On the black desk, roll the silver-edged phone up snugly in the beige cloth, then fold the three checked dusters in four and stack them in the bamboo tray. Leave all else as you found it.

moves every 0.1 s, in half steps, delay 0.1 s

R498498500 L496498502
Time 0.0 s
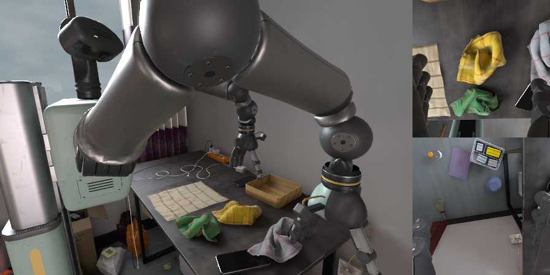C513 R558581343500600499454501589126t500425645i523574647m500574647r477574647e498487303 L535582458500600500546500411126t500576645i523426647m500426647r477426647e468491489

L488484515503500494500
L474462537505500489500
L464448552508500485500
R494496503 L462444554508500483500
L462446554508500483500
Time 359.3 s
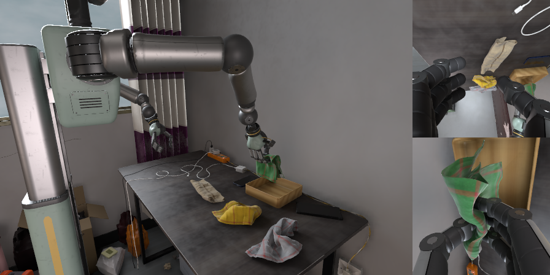C513 R564584492538588529431548446001t500489645i523498645m500507649r477498645e518482410 L438582549543578455583486555040t500530645i523472647m500472647r477472647e343485578

R550504522502500496500
R550506524504500496500
R545510525
R540516521502500496500
R532518518
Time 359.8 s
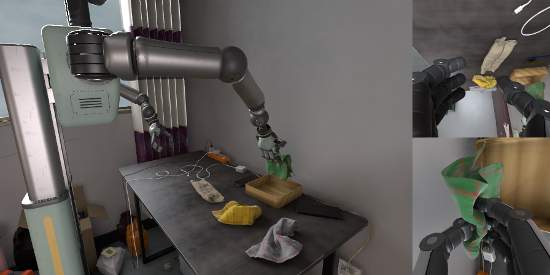C513 R578587500540586531432551447001t500489645i523498645m500507649r477498645e515489420 L438582549543578455583486555040t500530645i523472647m500472647r477472647e343485578

R521524510
R511526507
R506524503
R502520500
R500514500
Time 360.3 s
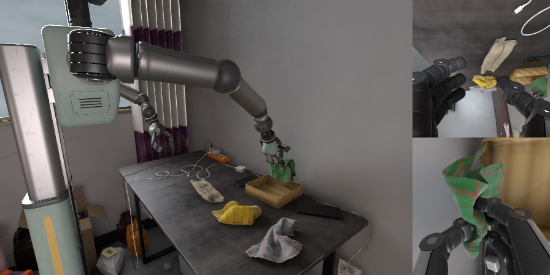C513 R581594502540586531432551447001t500489645i523498645m500507649r477498645e512496426 L438582549543578455583486555040t500530645i523472647m500472647r477472647e343485578

R500512498
hold
hold
hold
hold
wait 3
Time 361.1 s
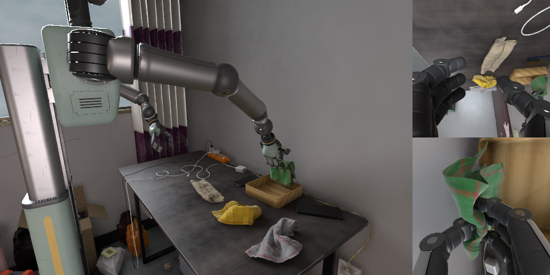C513 R582596502541586531432551447001t500489645i523498645m500507649r477498645e511497427 L438582549543578455583486555040t500530645i523472647m500472647r477472647e343485578

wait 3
R496500496
R495504493
R493508489
R491510487
R490514485
R490518485
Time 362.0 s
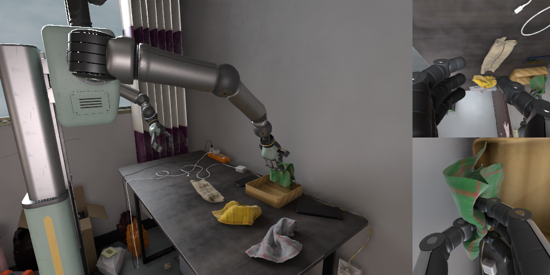C513 R580598500541586531432551447001t500489645i523498645m500507649r477498645e512498425 L438582549543578455583486555040t500530645i523472647m500472647r477472647e343485578

R489520489
R491520489500500502500
R489520489
R489520489500500502500
R487518487498500504500
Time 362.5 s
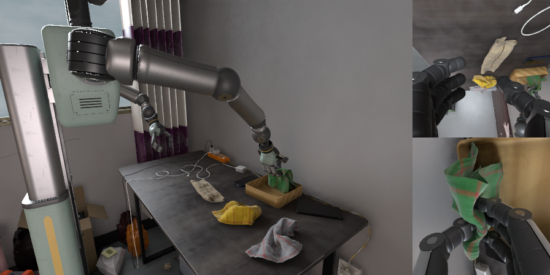C513 R578605498539586531432550447001t500489645i523498645m500507649r477498645e512501423 L438582549543578455583486555040t500530645i523472647m500472647r477472647e343485578

R486516484498500504500
R481514486498500504500
R482514484498500504500
R483514486496500504500
R483514486495500506500
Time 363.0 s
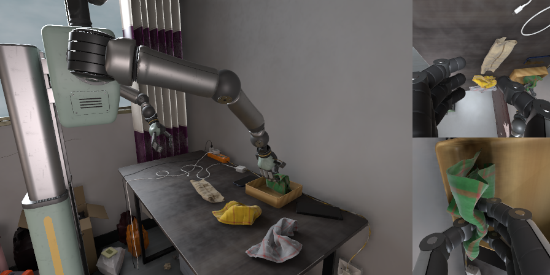C513 R574610494536589528430546445001t500489645i523498645m500507649r477498645e512503422 L438582549543578455583486555040t500530645i523472647m500472647r477472647e343485578

R483514488495500506500
R485516486495500506500
R485518488495500507500
R485518488495500507500
R487520488495500507500
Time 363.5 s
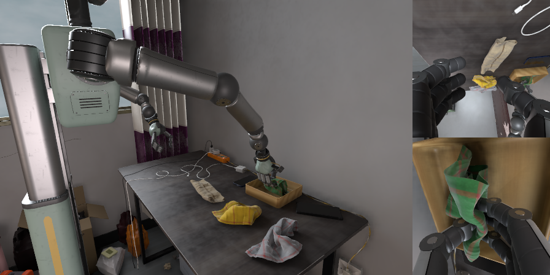C513 R570615491531592524427539444001t500489645i523498645m500507649r477498645e510505424 L438582549543578455583486555040t500530645i523472647m500472647r477472647e343485578

R489520491495500507500
R491516491495500507500
R493514493495500506500
R494510495496500504500
R496506496
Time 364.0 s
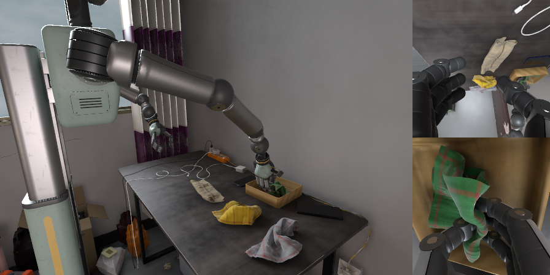C513 R568620490525595520425532442001t500489645i523498645m500507649r477498645e507509429 L438582549543578455583486555040t500530645i523472647m500472647r477472647e343485578

hold
hold
hold
hold
R500498500500500502500i500499500
Rt500501498i500508501m500499498r500507501
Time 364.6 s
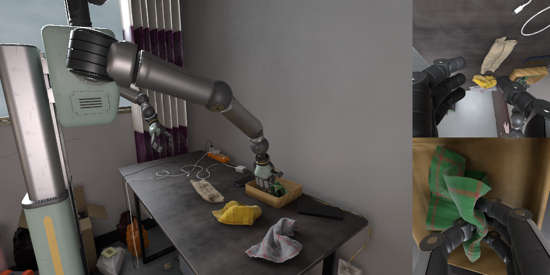C513 R568620490524595519425531442001t500489645i523498645m500507649r477498645e506510430 L438582549543578455583486555040t500530645i523472647m500472647r477472647e343485578

R500498500t500487500i500517502m500514499r500517502
R502496498t500477500i500528501m500521498r500529501
R500492498t500477501r500523501
R500490498t500484500i500519500m500516499r500519500
R498488498i500512500r500512500
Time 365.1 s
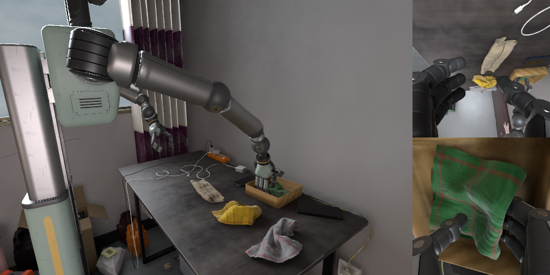C513 R569619491524595519425531442041t500469646i523525647m500527647r477525647e505510431 L438582549543578455583486555040t500530645i523472647m500472647r477472647e343485578

R496488496i500508500
R497484494
R496480496m500501500
R496476496
R493474493r500501500
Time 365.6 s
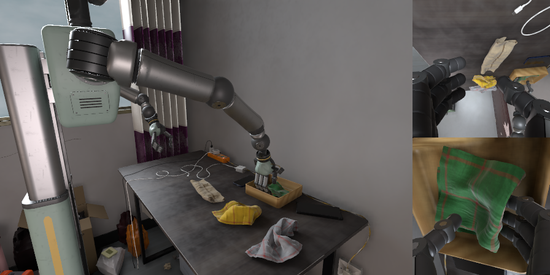C513 R568615490524595519425531442050t500465645i523533647m500533646r477532647e508506428 L438582549543578455583486555040t500530645i523472647m500472647r477472647e343485578

R491468493
R491464491
R489462491e516466486
R489456489
R489450489
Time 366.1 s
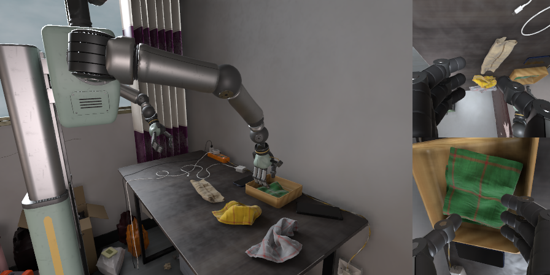C513 R566605489524595519425531442050t500465645i523533647m500533646r477533647e514496421 L438582549543578455583486555040t500530645i523472647m500472647r477472647e342485578

R489448489
R489450489
R489452489
R489458491
R489466489
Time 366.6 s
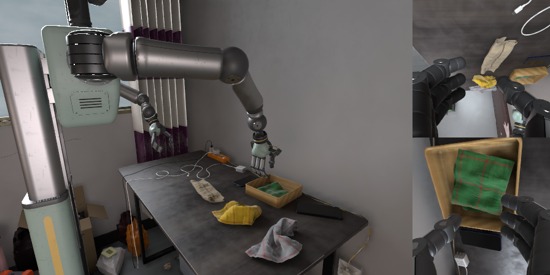C513 R563593486524595519425531442050t500465645i523533647m500533646r477533647e517486414 L438582549543578455583486555040t500530645i523472647m500472647r477472647e342485578

R489476491
R493482493
R496490496
hold
hold
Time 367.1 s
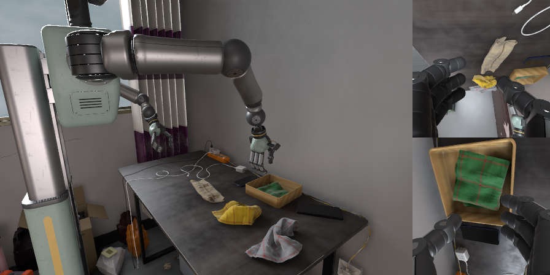C513 R562589485524595519425531442050t500465645i523533647m500533646r477533647e517484412 L438582549543578455583486555040t500530645i523472647m500472647r477472647e343485578

hold
R498498496 L503498492500498500500
R499498494 L508498487500496502500
R501496492 L512498483500494504500
R501496490 L517498478500494504500
R501496488502500502500 L521498472500492504500
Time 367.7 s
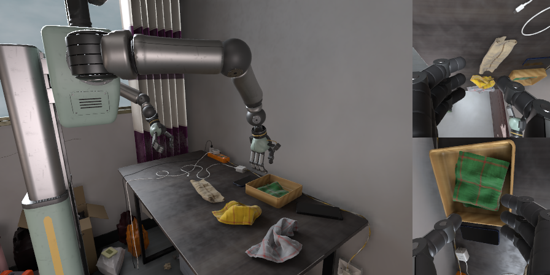C513 R562589484524595519425531442050t500465645i523533647m500533646r477533647e518483411 L442582546543579456580489558040t500530645i523472647m500472647r477472647e345485580

R500494486 L524498468497490506500
R500494482502500502500 L528498463497486508500
R500494480 L533500457499484508500
R499492474504500502500 L538500452497484510500
R499492472 L540500448497482510500
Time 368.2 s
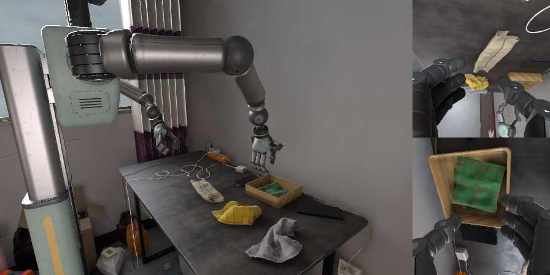C513 R562587480522595521424530442050t500465645i523533647m500533646r477533647e519482405 L450583537542581460573496568040t500530645i523472647m500472647r477472647e356486583

R500494468504500502500 L543502444497480510500
R498494468504500502500 L541502444497480512500e583504511
R496492465504500502500 L543502444497480512500e589498510
R496492463504500502500 L542502446497480510500
R496492461 L541504444497480510500
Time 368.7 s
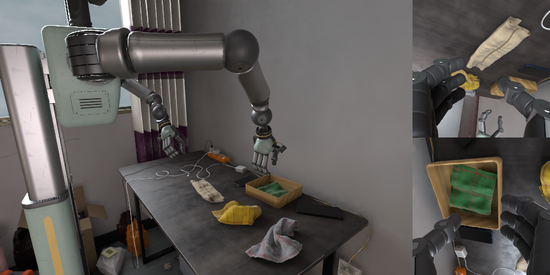C513 R562586471520595524423531443050t500465645i523533647m500533646r477533647e519481395 L462584523541584465559505581040t500530645i523472647m500472647r477472647e377487586

R495494459504500502500 L541504444497480512500
R495492459 L540504446497480512500
R495492457504500502500 L540504446497480512500
R495494457504500502500 L538506446497480512500
R493494457504500502500e494492463 L539506444497480512500e594506470
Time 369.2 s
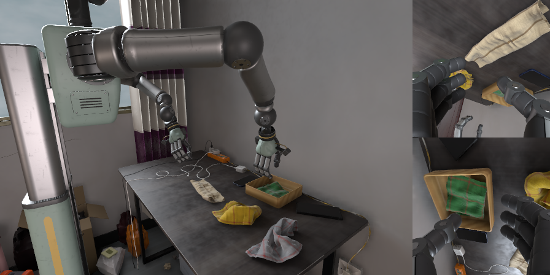C513 R561584460518595527423531444050t500465645i523533647m500533646r477533647e518479382 L474586508538587469542513590040t500530645i523472647m500472647r477472647e402490582

R493492457504500502500 L538508446497478512500e590506466
R493492455504500504500 L536508448495478509500e579512463
R491494451504500504500 L534510448491474507500e562522465
R494492447506498505500 L534514448487472505500e550528467
R492492443505498507500 L532518447485472504500
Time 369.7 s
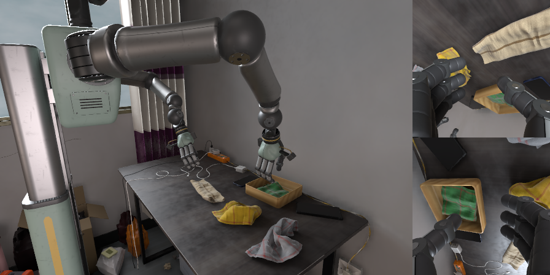C513 R559583447515594531422530445050t500465645i523533647m500533646r477533647e515478369 L484589494537589472519523596040t500530645i523472647m500472647r477472647e422495573

R489494438505498509500 L532522447485472504500
R487494438505500507500 L532524449485472504500
R487494438505500507500 L530528449485472504500
R485494438507498507500 L528530451486472502500
R485494438505498507500 L527532453486472502500e527540461
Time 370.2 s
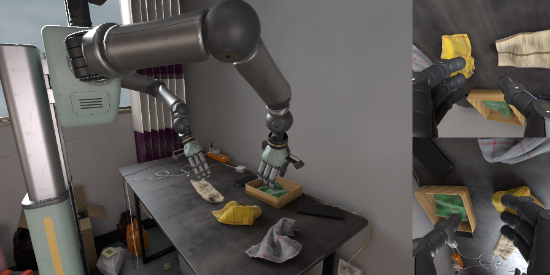C513 R557582430508593537421528446050t500465645i523533647m500533646r477533647e509478353 L494597479541586470492536593040t500530645i523472647m500472647r477472647e431506563

R485494440505500507500 L529534457487472505500
R480494441505498507500e471514456 L529538457485472504500
R476496445507498509500 L529540461486474502500
R476496449507498509500 L528540465488478503500
R476498459507498509500 L527540473494486501500
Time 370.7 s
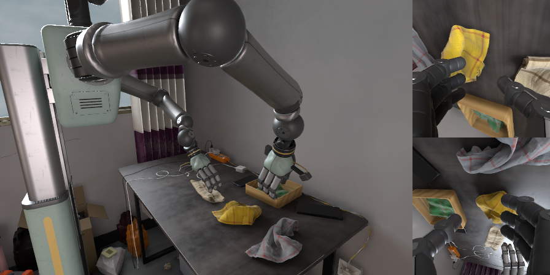C513 R552581415501591542419526447050t500465645i523533647m500533646r477533647e500480340 L503607468545584470468546583040t500530645i523472647m500472647r477472647e436518552

R478502467507498511500 L525540479
R479502471507498511500 L520538484
R482502478507496509500 L517532488
R484502482505498507500 L513526491
R485500488503498506500 L511520495
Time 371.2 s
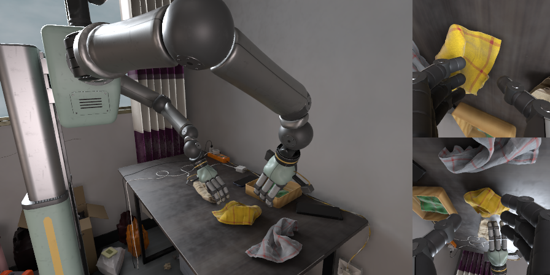C513 R547582407492587548418522447050t500465645i523533647m500533646r477533647e496482335 L509617463545584471466547582040t500530645i523472647m500472647r477472647e439524544

R489500493 L506516497
R493500495502500502500 L504510496e510500487
R494498497502500502500 L502504500
hold
hold
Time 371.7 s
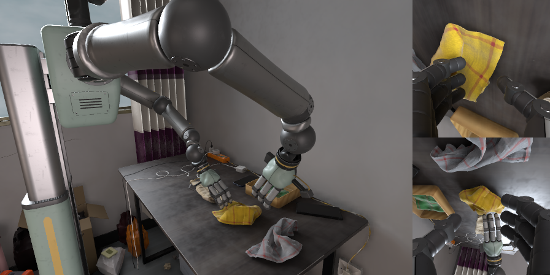C513 R545582406489586549418520446050t500465645i523533647m500533646r477533647e496482335 L510620463546584471466547582040t500530645i523472647m500472647r477472647e440525542

hold
hold
hold
R496496504 L496498504
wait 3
L502506498t500499500
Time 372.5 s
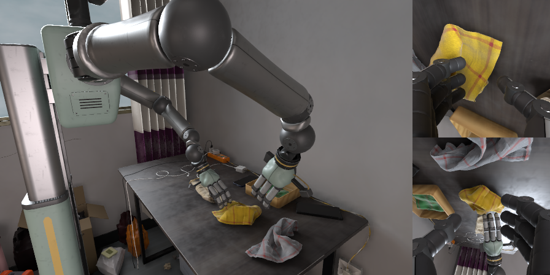C513 R545582406489586549418520446050t500465645i523533647m500533646r477533647e496482335 L510620463546584471466547582040t500530645i523472647m500472647r477472647e440525542

L507514495
L507512491
L507504489t500498500i500502500m500503500r500502500
L506500487t500495500i500505500m500505500r500505500
L505500489t500496499i500502499m500502499r500502499
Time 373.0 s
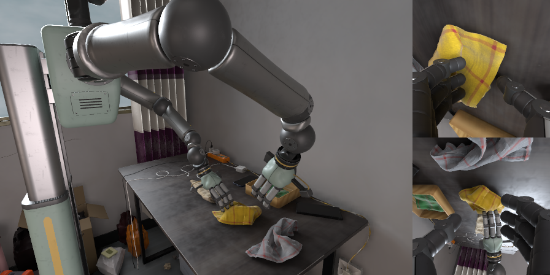C513 R545582406489586549418520446050t500465645i523533647m500533646r477533647e496482335 L512623461546584471466547582037t500529645i523473647m500473647r477473647e441527538

L503500488t500498500i500501500m500502500r500501500
L501500490t500499500r500501500
L499498490t500496499i500502500m500503500r500502500
L497496492t500494498i500503499r500503499
L491492493m500503499r500503499
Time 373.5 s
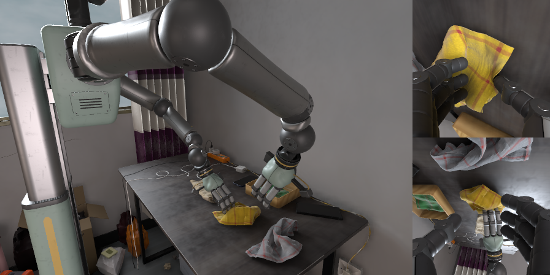C513 R545582406489586549418520446050t500465645i523533647m500533646r477533647e496482335 L514623458546584471466547582030t500524645i523475646m500477647r477476646e442527536

L487490492t500501501i500501501m500499500r500501501
L484490496i500500501m500499500r500500501
L486492496
hold
Lt500501500
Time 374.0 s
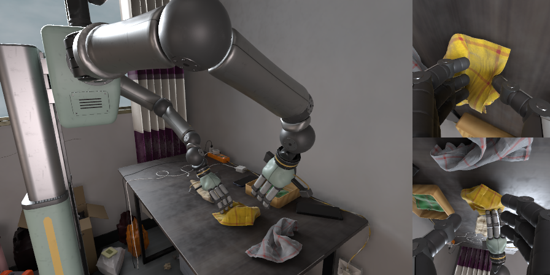C513 R545582406489586549418520446050t500465645i523533647m500533646r477533647e496482335 L511621456546584471466547582029t500524645i523477647m500477646r477477647e442527537

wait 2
L496500502
L494504503
L492506503
L492506503t500499500i500501500r500501500
L492506501t500496500i500504500m500504500r500505500
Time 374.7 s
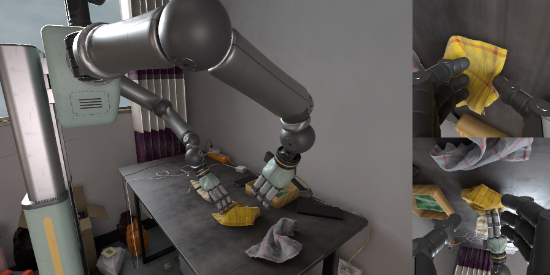C513 R545582406489586549418520446050t500465645i523533647m500533646r477533647e496482335 L510622457546584471466547582029t500524645i523477647m500477646r477477647e441528537

L492504499t500495500i500505500
L494502499t500495500i500505500m500505500r500505500
Lt500495500i500505500m500505500r500506500
L498500502t500495500i500505500m500505500r500506500
L498500502t500495500i500505500m500505500r500506500
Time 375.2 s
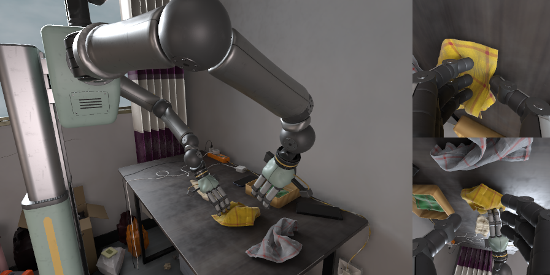C513 R545582406489586549418520446050t500465645i523533647m500533646r477533647e496482335 L509624456546584471466547582017t500518645i523484647m500484646r477485647e441529537

L496502502t500495500i500505500m500505500r500506500
L496502504t500495500i500505500m500505500r500506500
Lt500495500i500505500m500505500r500506500
L498500504t500495500i500505500m500505500r500506500
L498500504t500495500i500505500m500505500r500506500
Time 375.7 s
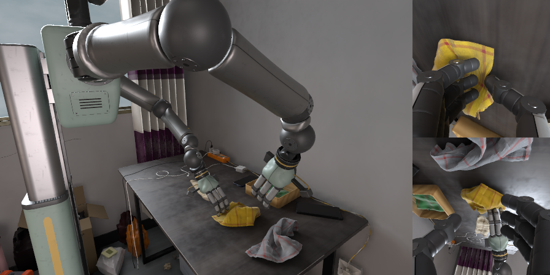C513 R545582406489586549418520446050t500465645i523533647m500533646r477533647e496482335 L509624457546584471466547582004t500512645i523490647m500490647r477492647e440529537

Lt500495500i500505500m500505500r500506500
Lt500495500i500506500m500505500r500505500
Lt500495500i500506500m500505500
Lt500494499m500506499r500502499
L498498502t500497499i500501499m500503499r500502499
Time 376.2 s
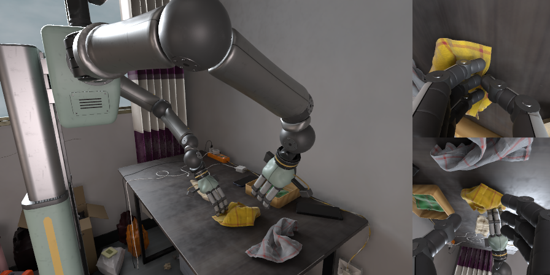C513 R545582406489586549418520446050t500465645i523533647m500533646r477533647e496482335 L509625457546584471466547582000t500508646i523498647m500493648r477499647e440529537

Lt500493497i500503498m500506497r500503498
Lt500491496i500503498m500507497r500503498
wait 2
Lm500508497r500501500
Lt500494497m500507497r500500501
L496492502t500501498i500493501m500501498r500493501
L496486502t500511500i500483502m500492499r500483502
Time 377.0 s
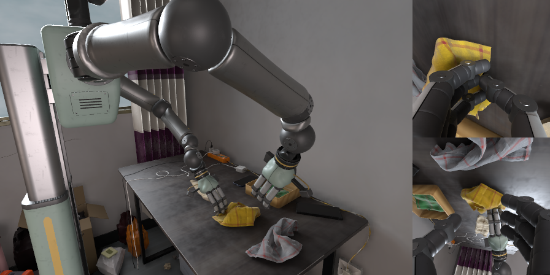C513 R545582406489586549418520446050t500465645i523533647m500533646r477533647e496482335 L508624457546584471466547582000t500506645i523500645m500492648r477502646e440529538

L498480502t500517500i500483501m500489499r500483501
L500476502t500501500i500498501m500502499r500496501
L502472504500502502500t500499500i500501500m500503499r500499500
L504470504504506504500t500499500i500499500m500501500r500498500
L509472505507510507500t500506500i500493500m500494500r500493500
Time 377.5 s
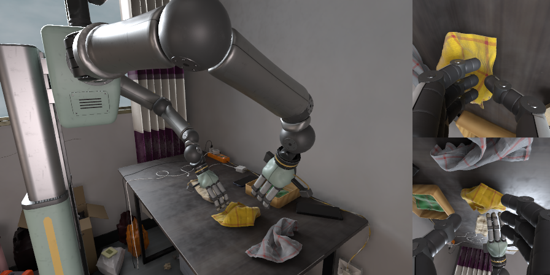C513 R545582406489586549418520446050t500465645i523533647m500533646r477533647e496482335 L509618458544585471467545583005t500513645i523490646m500489646r477490647e441525540

L513474506509512507500t500510500i500490500m500490500r500490500
L517474506509514509500t500511500i500490500m500490500r500489500
L521478506511514511500e538462470
L521484506515516512500
L522488504517518512500t500502500i500498500
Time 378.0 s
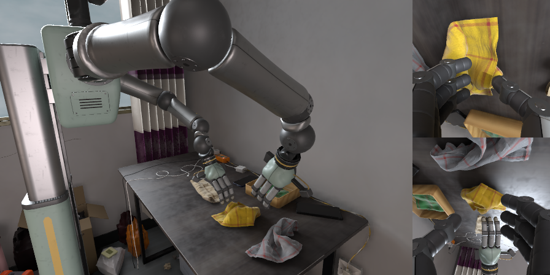C513 R545582406489586549418520446050t500465645i523533647m500533646r477533647e496482335 L514612460532591475475534591028t500524645i523478646m500478647r477477647e450517534

L516492502515516512500
L512492501513514512500
L508496501511510509500
L504498500507506505500
hold
